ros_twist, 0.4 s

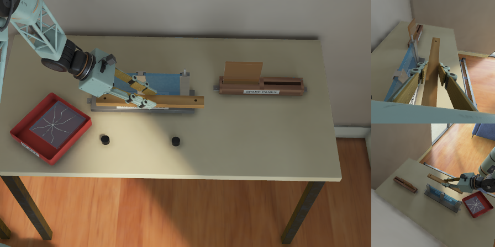R 662 -402 179, 1 -75 -66, -100 -1 0, 36. Camera -313 -532 1614, 52 0 -85, 2 -100 1

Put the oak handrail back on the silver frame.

twist: {linear: {x: 0.079, y: 0.031, z: 0.186}, angular: {x: 0.00, y: 0.00, z: 0.00}}
gripper: {position: 0.027}
